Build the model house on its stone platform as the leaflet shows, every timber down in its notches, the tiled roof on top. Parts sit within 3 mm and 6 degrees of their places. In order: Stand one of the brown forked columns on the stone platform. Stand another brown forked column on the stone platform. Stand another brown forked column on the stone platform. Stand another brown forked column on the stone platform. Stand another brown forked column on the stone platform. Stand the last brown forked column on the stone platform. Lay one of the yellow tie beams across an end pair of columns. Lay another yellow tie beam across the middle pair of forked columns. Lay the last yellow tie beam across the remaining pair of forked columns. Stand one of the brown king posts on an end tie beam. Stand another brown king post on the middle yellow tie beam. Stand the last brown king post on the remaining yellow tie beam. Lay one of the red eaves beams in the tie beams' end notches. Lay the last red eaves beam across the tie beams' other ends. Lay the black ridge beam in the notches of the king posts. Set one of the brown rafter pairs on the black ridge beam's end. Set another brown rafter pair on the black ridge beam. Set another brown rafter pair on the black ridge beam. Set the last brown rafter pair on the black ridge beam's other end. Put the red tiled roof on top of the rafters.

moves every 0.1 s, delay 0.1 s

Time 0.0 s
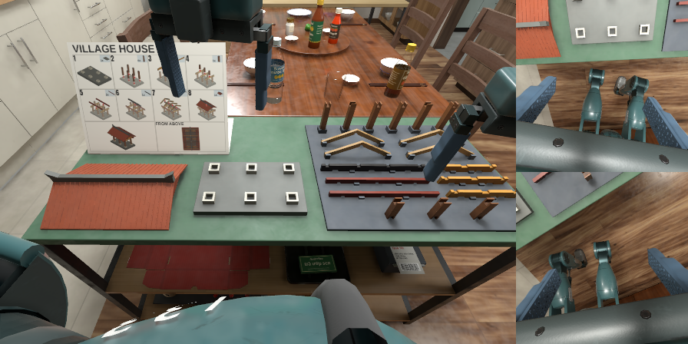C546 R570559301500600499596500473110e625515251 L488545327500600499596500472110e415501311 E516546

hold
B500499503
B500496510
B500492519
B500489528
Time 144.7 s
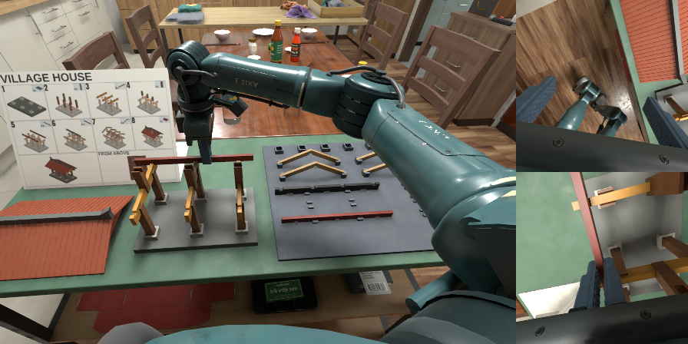C543 R471596360501600500508500400007e542547337 L390559281500600500548500588110e374516209 E474543

R500503501
R500502500
hold
hold
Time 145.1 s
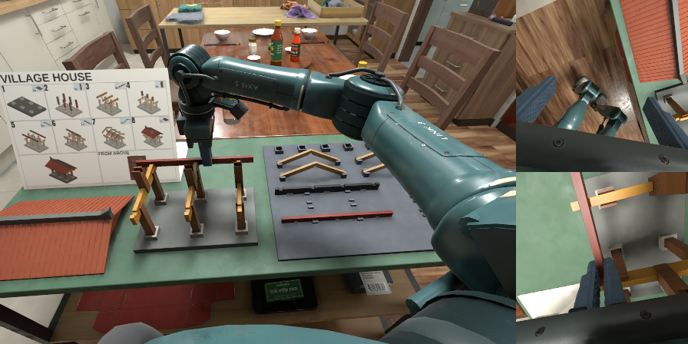C543 R471597360501600500509500400007e542547337 L390559281500600500548500588110e374516209 E474543

hold
R500501500500500500514
hold
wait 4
R500500500
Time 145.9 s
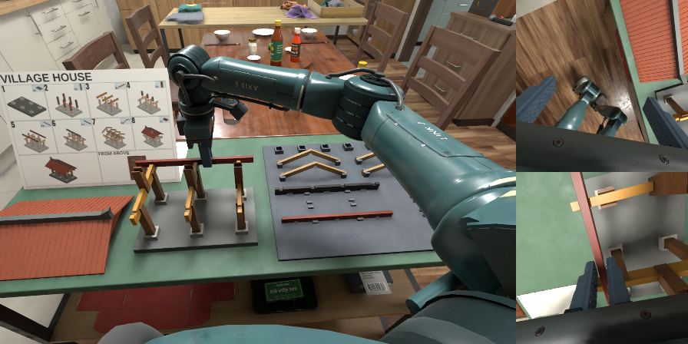C543 R471598360501600500509500400021e542547337 L390559281500600500548500588110e374516209 E474543

hold
hold
hold
R500490500
R501480500500500500505
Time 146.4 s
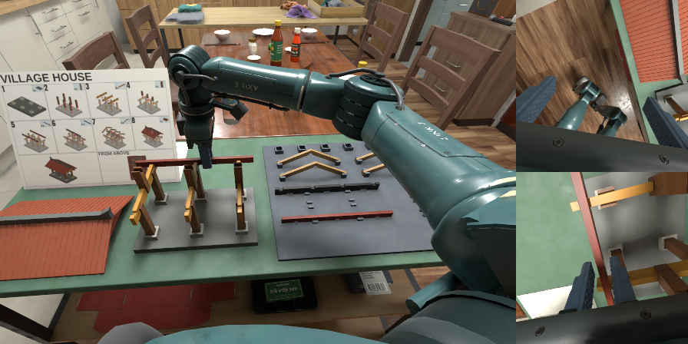C543 R471596360501600500508500400021e542547337 L390559281500600500548500588110e374516208 E474543

R507474498
R516472496
R528474494
R539480491
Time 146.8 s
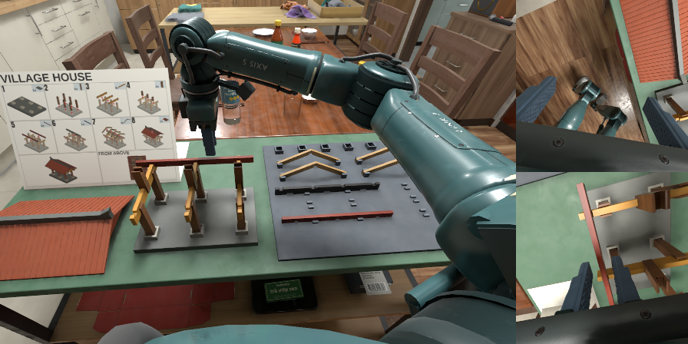C543 R478584359501600500508500400026e549542338 L390559281500600500548500588110e374516209 E474543

R544487489
R545493489
R543503490
R540512491
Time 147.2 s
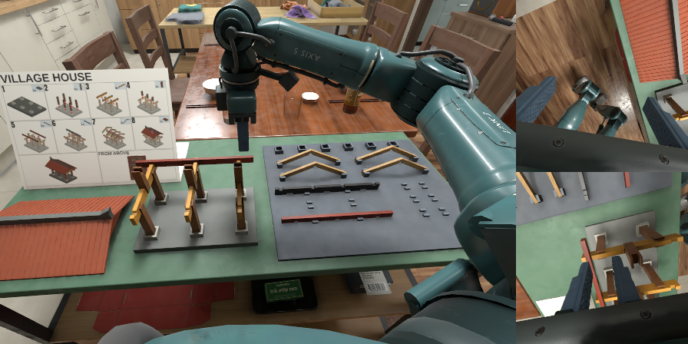C543 R498581354500600500508500400026e569542336 L390559281500600500548500588110e374517209 E474543

R540520491
R542526490
R544529490
R544529490
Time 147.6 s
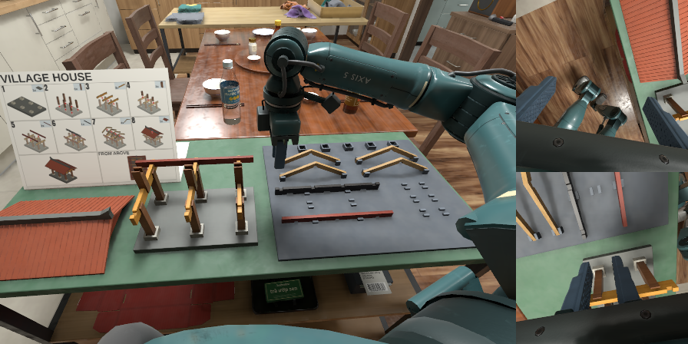C543 R517591350500600500508500400026e588546328 L390559281500600500548500588110e374517209 E474543

R544528490
R544528490
R543529490
R543529490
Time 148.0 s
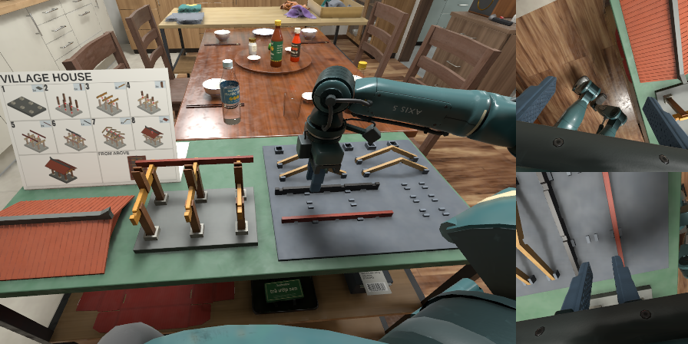C543 R536604345501600500509500400026e605547315 L390559281500600500548500588110e374516209 E474543

R541527490
R538525491
R531520493
R522513496
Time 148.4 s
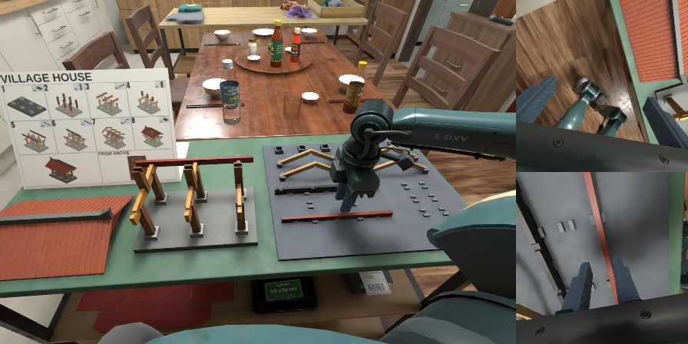C543 R553615341501600499509499400026e615544303 L390559281500600500548500588110e374516209 E474543

R511507498
hold
hold
hold
R500505500
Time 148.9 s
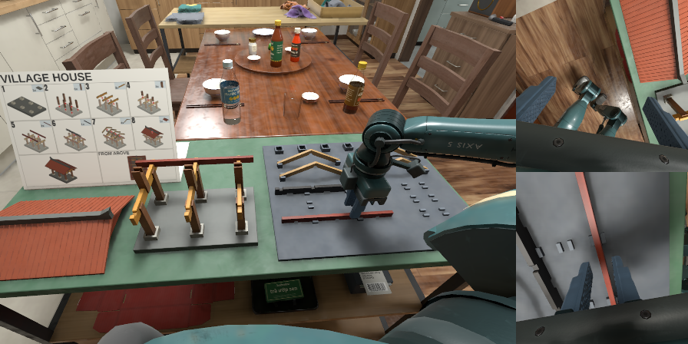C543 R556617341501600499509499400026e616543301 L390559281500600500548500588110e374516209 E474543

R500511500
R500513500
R500513500
R500510500
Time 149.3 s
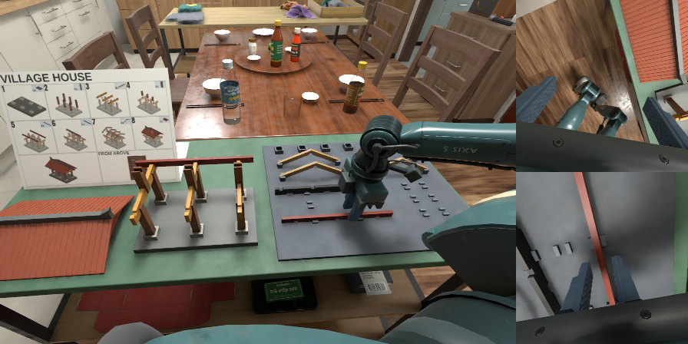C543 R556621341501600499509499400026e616544302 L390559281500600500548500588110e374516209 E474543

R500506500
R500503500
hold
hold
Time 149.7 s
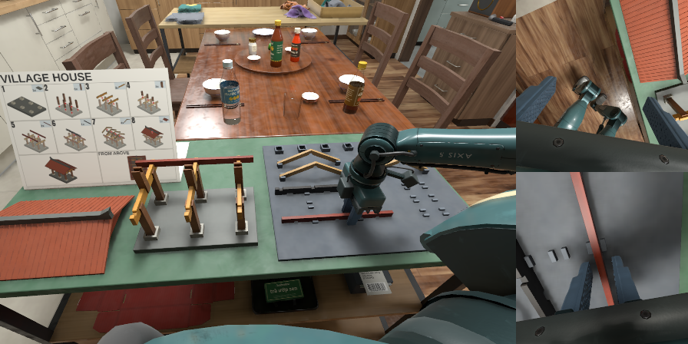C543 R556624341501600499509499400026e615545302 L390559281500600500548500588110e374516209 E474543

R500500500500500500474
hold
hold
hold
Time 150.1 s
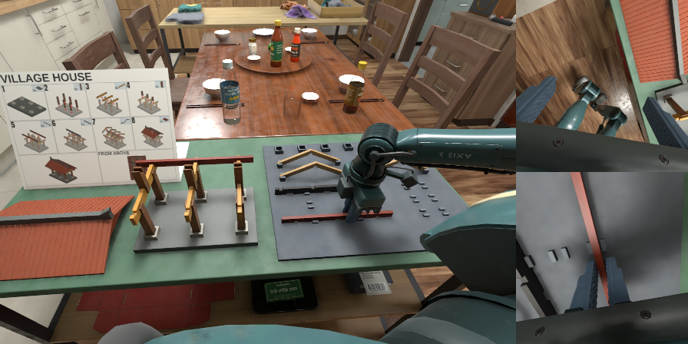C543 R556624341501600499509499400008e615545302 L390559281500600500548500588110e374516209 E474543

hold
hold
R500498500
R500490500
R500480500
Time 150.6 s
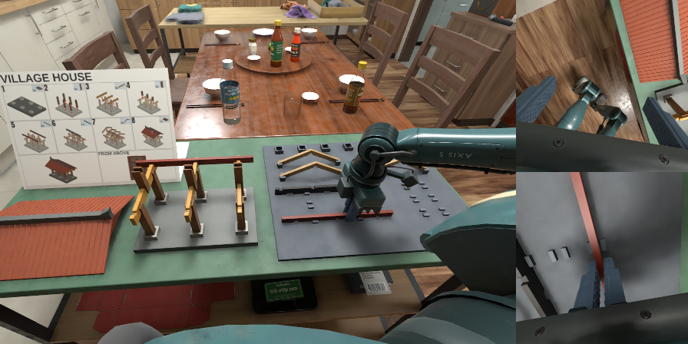C543 R556622341501600499509499400007e616544302 L390559281500600500548500588110e374516209 E474543

R500470500
R500464500
R500465499
R500469499
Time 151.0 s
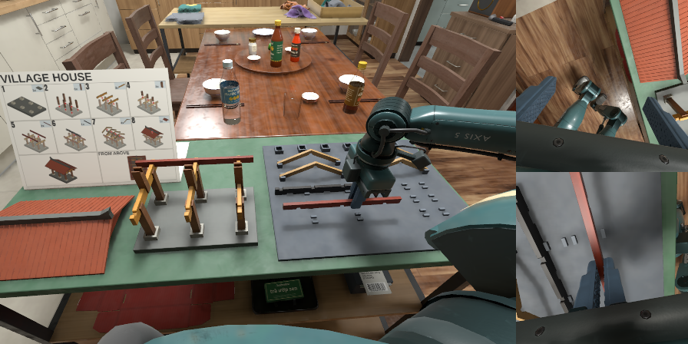C543 R556607341501600500509500400007e617541300 L390559281500600500548500588110e374516209 E474543

R500477500
R500485500
R500493500
R500498500
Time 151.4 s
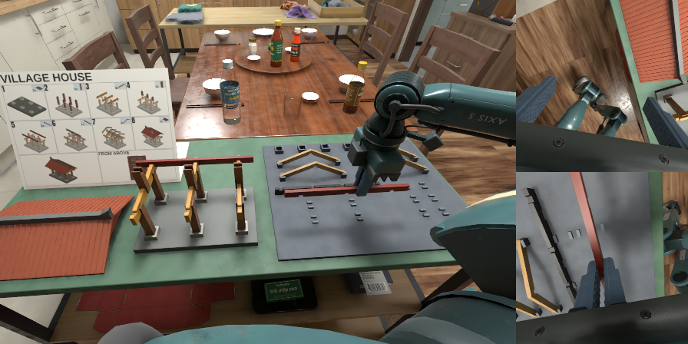C543 R556600341501600499509499400007e618541299 L390559281500600500548500588110e374516209 E474543

hold
hold
R492494498
R483487497
R473480495
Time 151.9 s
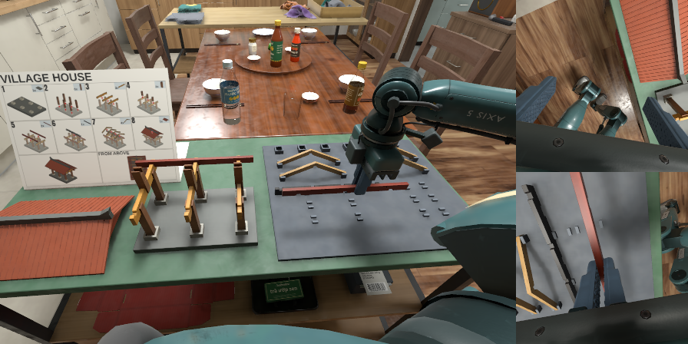C543 R552597340501600499508499400007e616541302 L390559281500600500548500588110e374516209 E474543

R466476493e483503526
R464478492e480500528
R465483493
R460491492
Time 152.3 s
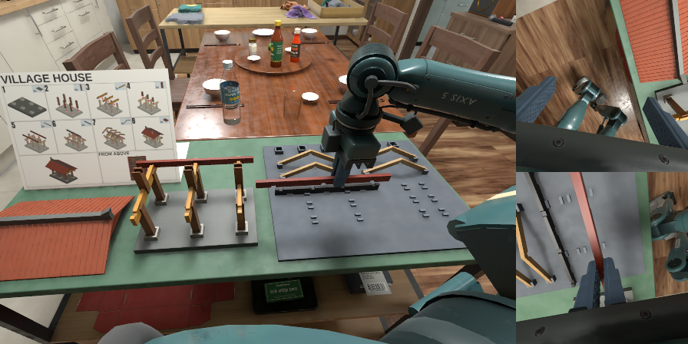C543 R537588337501600499508499400007e607542313 L390559281500600500548500588110e374517209 E474543

R454497491
R450500490
R448501490
R448501490
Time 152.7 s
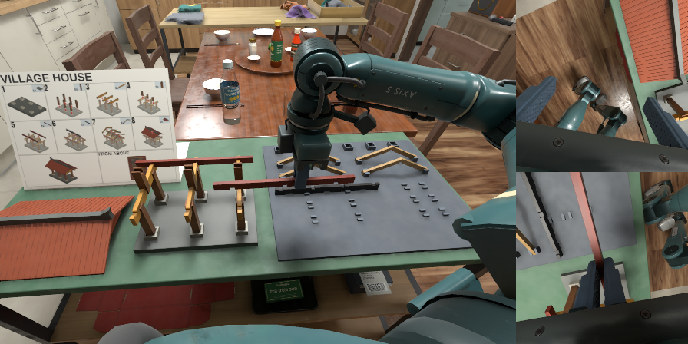C543 R515587333501600499508499400007e588545328 L390559281500600500548500588110e374516209 E474543

R448500490
R447499490e448499519
R448500490 Le500500500
R450500490
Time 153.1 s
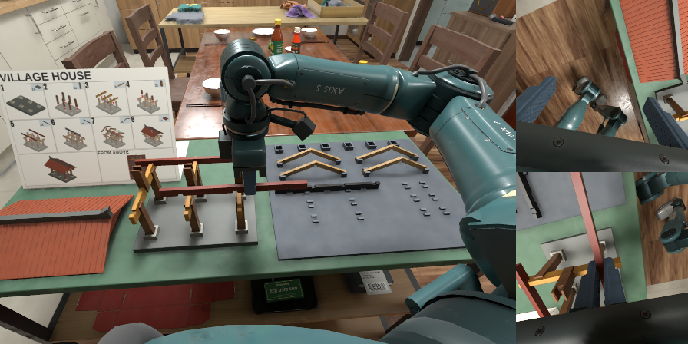C543 R491587328501600499508499400007e564544336 L390558281500600500548500588110e374516209 E474543

R454502490
R464506493
R475506496
R488504498
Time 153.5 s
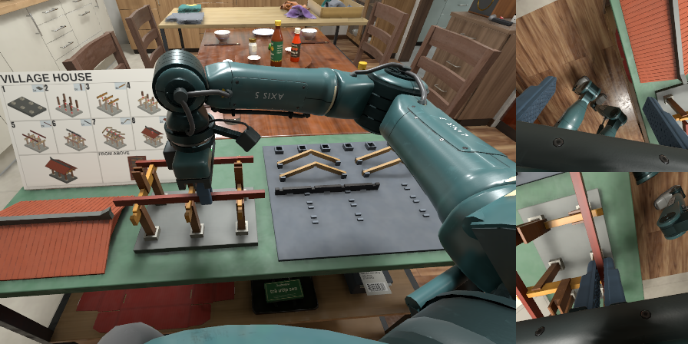C543 R475589325501600500508499400007e548545338 L390559281500600500548500588110e374517209 E474543

hold
hold
R500500500
R500501500
R500505499
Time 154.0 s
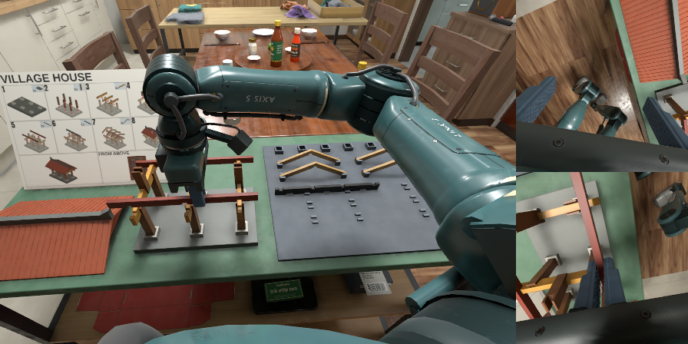C543 R474590324501600500508500400007e547546337 L390559281500600500548500588110e374517209 E474543

R500510499499500500500
R500510500
R500509501
R500507500
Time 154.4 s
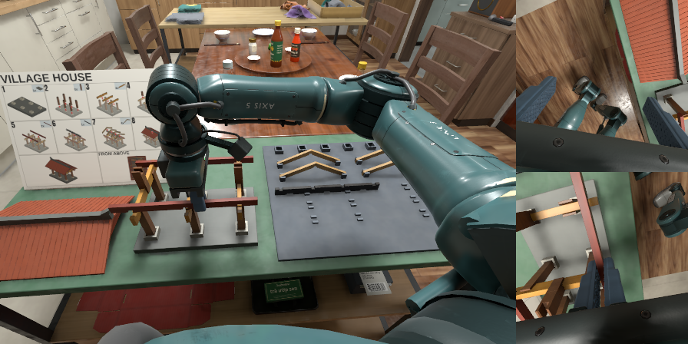C543 R474593324501600499508499400007e547548337 L390559281500600500548500588110e374516209 E474543

R500505500
R500505500
R500505500
R500504500
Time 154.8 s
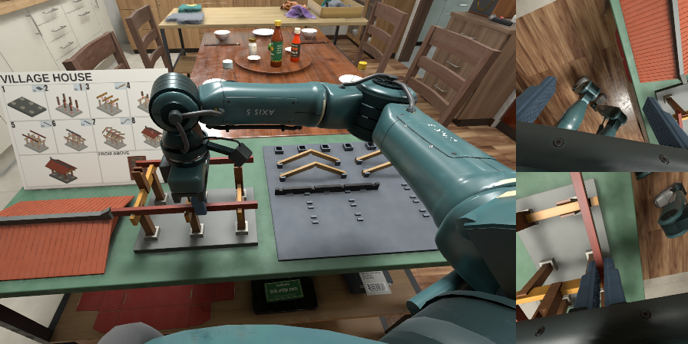C543 R474596324501600499508499400007e548549337 L390559281500600500548500588110e374517209 E474543

R500503500
R500502500
hold
hold
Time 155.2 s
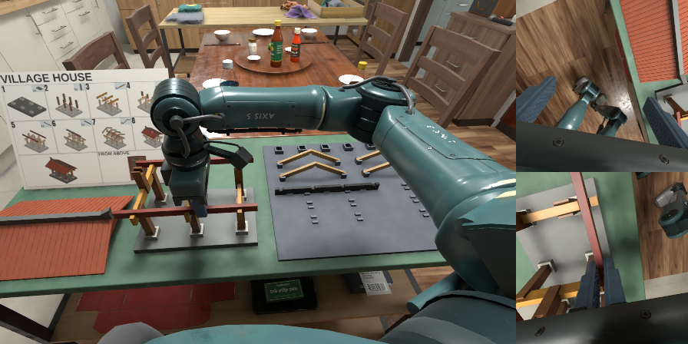C543 R474597324501600499508499400007e548549337 L390559281500600500548500588110e374517209 E474543

R500501500500500500514
hold
R500500500
hold
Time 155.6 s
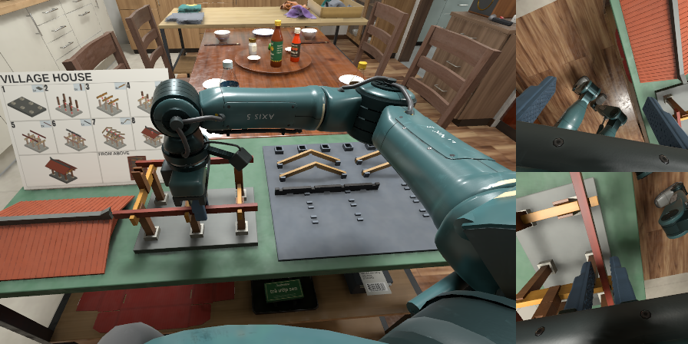C543 R474597324501600499508499400021e548550337 L390559281500600500548500588110e374517209 E474543

hold
hold
R500490500
R502480501500500500505
R507473503
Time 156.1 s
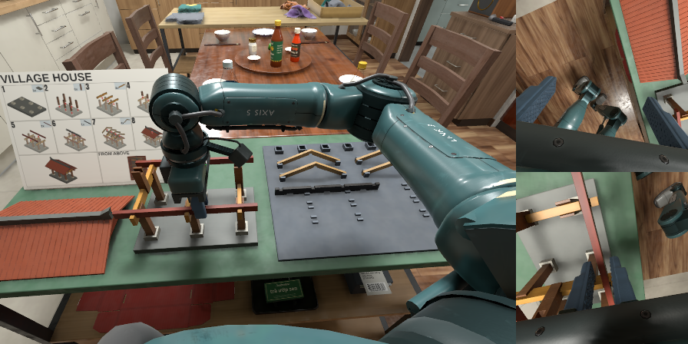C543 R474593324501600499508499400022e548547337 L390559281500600500548500588110e374516209 E474543

R514471506e512483501
R524473511e525478501
R533478515e533481498
R539487518
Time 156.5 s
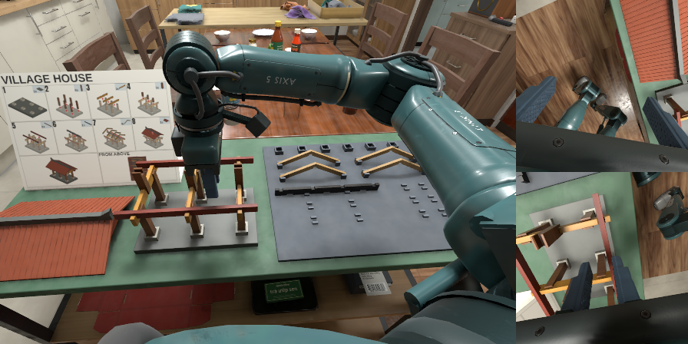C543 R484581329500600499508499400026e558539337 L390559281500600500548500588110e374516209 E474543

R541495520
R543505521
R544513522
R544520521
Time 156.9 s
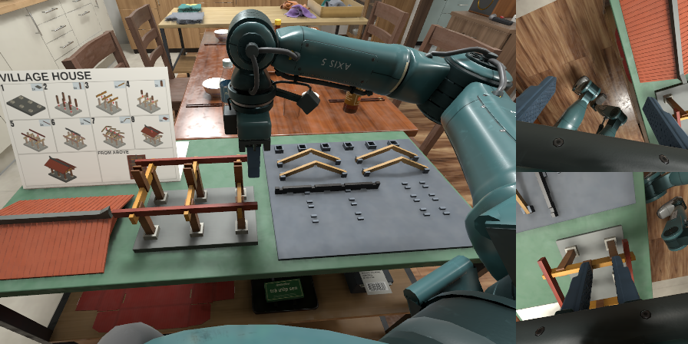C543 R504582339500600499508499400026e577540333 L390558281500600500548500588110e374516209 E474543

R542524521
R541527520
R541528520
R541527520501500500500
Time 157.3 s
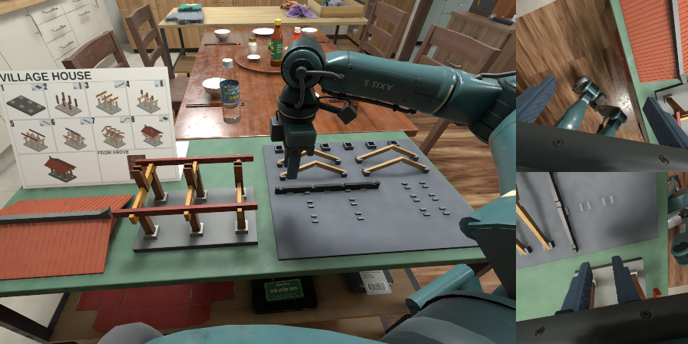C543 R522593348501600498509498400026e593544325 L390558281500600500548500588110e374516209 E474543

R540527520
R540527520
R540527520
R539526519
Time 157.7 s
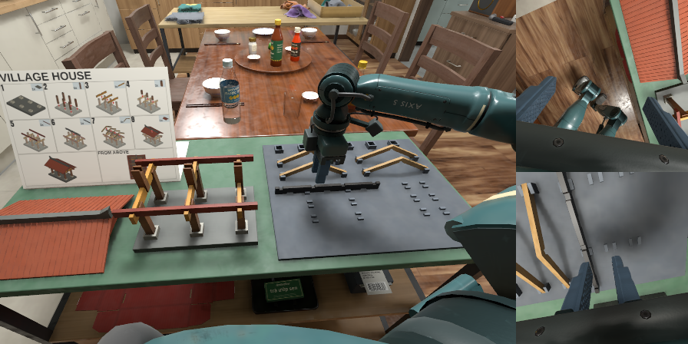C543 R541606356501600499509499400026e603546317 L390558281500600500548500588110e374516209 E474543

R536523518
R528518514
R519513510
R510507505
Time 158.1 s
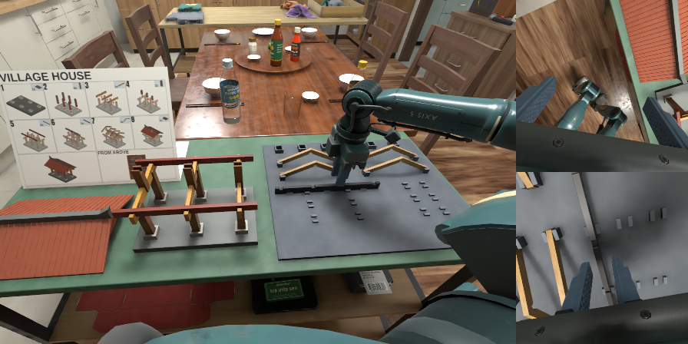C543 R553614363501600499509499400026e607547313 L390558281500600500548500588110e374516209 E474543

hold
hold
hold
R499506501
R499513501
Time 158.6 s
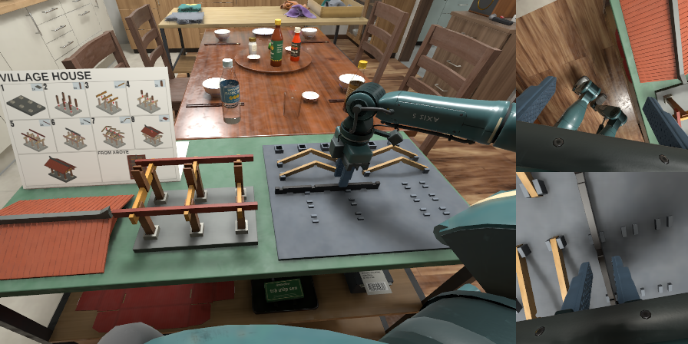C543 R554615363501600499509499400026e607547313 L390558281500600500548500588110e374516209 E474543

R500516500
R500515500
R499512500
R499508500
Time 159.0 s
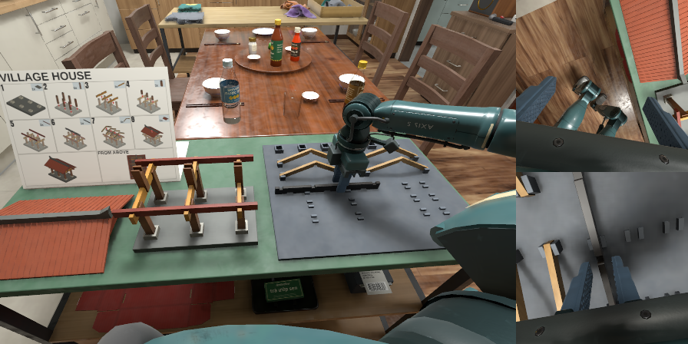C543 R554622363501600499509499400026e606549313 L390558281500600500548500588110e374516209 E474543

R500504500
hold
hold
R500500500500500500474
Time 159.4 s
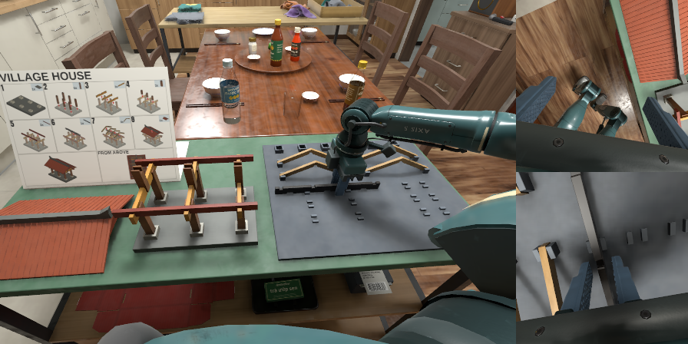C543 R554623363501600499509499400026e606549313 L390558281500600500548500588110e374516209 E474543

hold
hold
hold
hold
